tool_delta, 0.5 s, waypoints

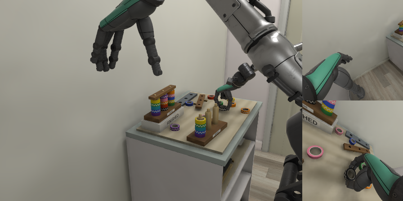R 338 492 1158, 0 100 1, -64 -1 77, 38, tips 15 15 124, 24 66 126, 7 69 125, -10 40 66, -22 39 60. L -43 110 479, 0 100 0, 83 0 -55, 96, tips 15 12 123, 21 -106 124, 4 -106 125, -13 -107 122, -28 -104 102. Base. Camera 532, -2 36 93, 100 5 0

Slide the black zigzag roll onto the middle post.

R563476418501500487482t502523497i498491497m499490497r500500495l501500496 L500500500 B500500500
